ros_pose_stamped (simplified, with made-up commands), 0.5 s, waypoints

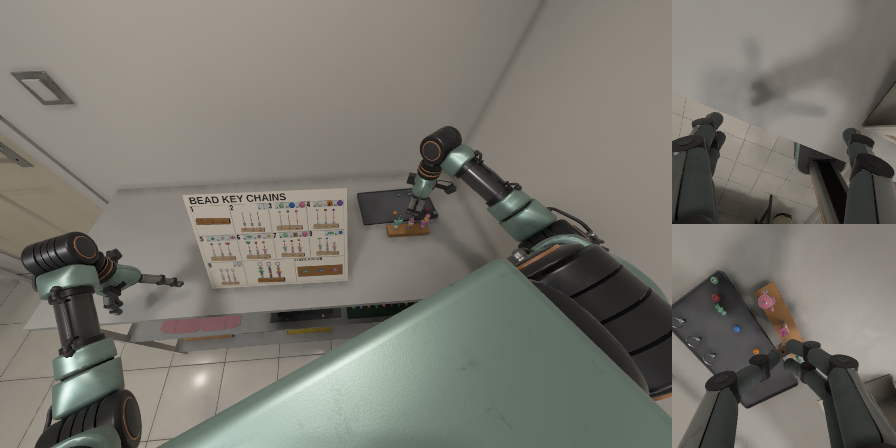R 424 -458 928, 0 0 -100, -69 73 0, 4, tips 0 -12 146, 12 10 147, -12 7 146. L 522 340 876, 0 0 -100, 0 -100 0, 126, tips 0 75 145, 12 -74 147, -12 -74 147. Base. Camera 119 -33 1486, 52 -26 -81, -44 -90 0
right_pose: {position: {x: 0.4235, y: -0.4582, z: 0.9282}, orientation: {x: 0.369, y: -0.929, z: -0.001, w: 0.001}}
right_gripper: {position: 0.0038}
right_thumb: {thumb_x: 0.0000, thumb_y: -0.0123, thumb_z: 0.1458}
right_index: {index_x: 0.0115, index_y: 0.0105, index_z: 0.1469}
right_middle: {middle_x: -0.0115, middle_y: 0.0066, middle_z: 0.1458}
left_pose: {position: {x: 0.5221, y: 0.3396, z: 0.8761}, orientation: {x: -1.000, y: 0.000, z: 0.001, w: 0.001}}
left_gripper: {position: 0.1261}
left_thumb: {thumb_x: 0.0000, thumb_y: 0.0751, thumb_z: 0.1454}
left_index: {index_x: 0.0115, index_y: -0.0741, index_z: 0.1465}
left_middle: {middle_x: -0.0115, middle_y: -0.0741, middle_z: 0.1465}
base: {forward: 0.0000, left: 0.0000, turn_left: 0.000}

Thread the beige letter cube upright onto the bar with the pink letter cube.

right_pose: {position: {x: 0.4185, y: -0.4630, z: 0.9216}, orientation: {x: 0.369, y: -0.929, z: -0.001, w: 0.001}}
right_gripper: {position: 0.0000}
right_thumb: {thumb_x: 0.0000, thumb_y: -0.0096, thumb_z: 0.1448}
right_index: {index_x: 0.0115, index_y: 0.0061, index_z: 0.1454}
left_pose: {position: {x: 0.5221, y: 0.3398, z: 0.8761}, orientation: {x: -1.000, y: 0.000, z: 0.001, w: 0.001}}
base: {forward: -0.0001, left: 0.0000, turn_left: 0.000}
